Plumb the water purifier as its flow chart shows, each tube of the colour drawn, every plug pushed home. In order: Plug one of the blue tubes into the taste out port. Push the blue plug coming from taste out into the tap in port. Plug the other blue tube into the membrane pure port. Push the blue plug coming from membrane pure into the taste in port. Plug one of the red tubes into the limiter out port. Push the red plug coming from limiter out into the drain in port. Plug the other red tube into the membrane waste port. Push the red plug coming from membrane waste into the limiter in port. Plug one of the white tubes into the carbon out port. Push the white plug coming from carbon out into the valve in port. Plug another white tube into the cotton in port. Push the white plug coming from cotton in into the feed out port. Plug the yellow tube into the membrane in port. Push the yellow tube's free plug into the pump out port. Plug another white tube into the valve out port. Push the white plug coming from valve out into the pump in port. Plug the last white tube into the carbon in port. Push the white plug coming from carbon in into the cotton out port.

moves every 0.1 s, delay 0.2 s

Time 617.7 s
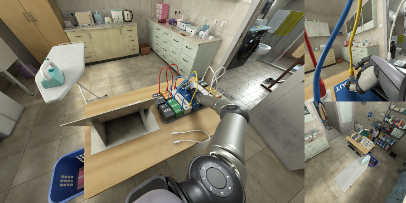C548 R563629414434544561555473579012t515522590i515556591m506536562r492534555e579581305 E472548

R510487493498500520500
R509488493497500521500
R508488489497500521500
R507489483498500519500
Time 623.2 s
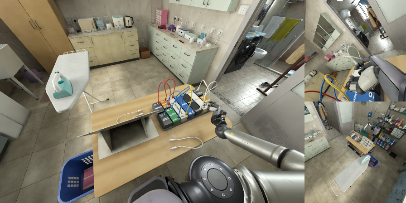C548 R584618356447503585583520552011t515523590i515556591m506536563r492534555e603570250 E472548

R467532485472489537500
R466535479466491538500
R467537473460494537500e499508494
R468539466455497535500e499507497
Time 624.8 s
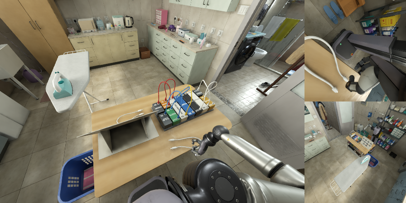C548 R562661301448576540490541409011t515522590i515556591m506536563r492534555e601584241 E472548

R514494471475507485500e499506502
R511494478481505488500e500503501
R508495484487504491500e499504501
R504496491492502494500
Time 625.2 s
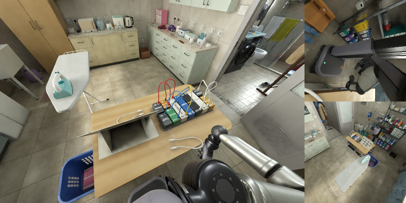C548 R568661287468594512484507402011t515522590i515556591m506536563r492534555e600587241 E472548

hold
hold
hold
R492501505500498500500t500498500i500502500e503495511
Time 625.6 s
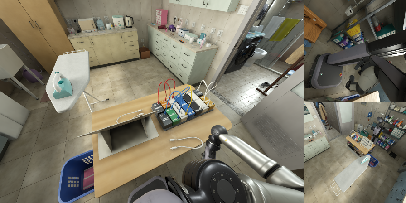C548 R570659282476597501480496402011t515522590i515556591m506536563r492534555e600588241 E472548

R483502511501496501500e505491524
R469503521501491501500e505494543
R457505530500488502500e502499559
R447506536500485502500e495501576
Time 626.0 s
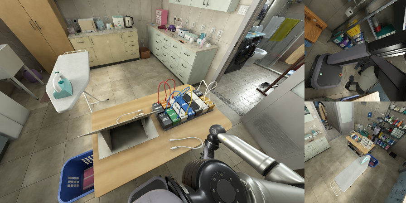C548 R568660284476597501482496402014t515521590i515558591m506536563r492534555e601587245 E472548

R444506539500484503500
R444506538500484503500
R449507537500485502500
R458513531501486502500e450458594
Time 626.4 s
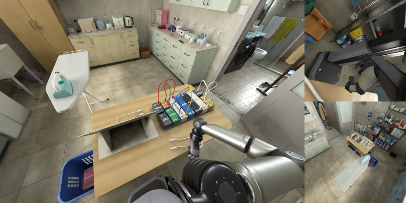C548 R552662294474596497499496400014t515521590i515558591m506536563r492534555e600586268 E472548

R468519524501488501500
R479521514501492502500
R489519506500495502500
R496512501
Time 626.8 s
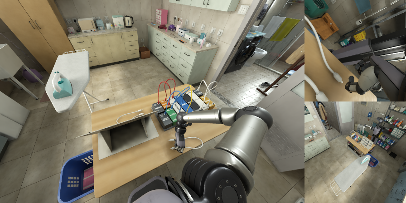C548 R538666305473596492516496401014t515521590i515558591m506536563r492534555e585572300 E472548

hold
hold
hold
hold
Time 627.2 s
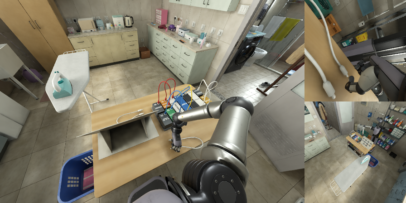C548 R535671307472595490520496402014t515521590i515558591m506536563r492534555e577572307 E472548

hold
R500500499
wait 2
R503506499
R506512499501499499500
R508519498
R508521498
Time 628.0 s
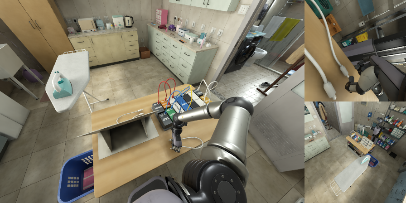C548 R535672306472595490520496402014t515521590i515558591m506536563r492534555e577572307 E472548

R506518499
R503512499
R500506500
hold
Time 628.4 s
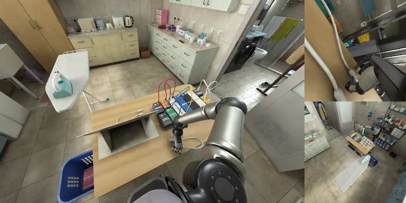C548 R538678306473596491521497402014t515521590i515558591m506536563r492534555e575575309 E472548

hold
Rt500504500i500496500
Rt500505500
Ri500495500
Ri500495500
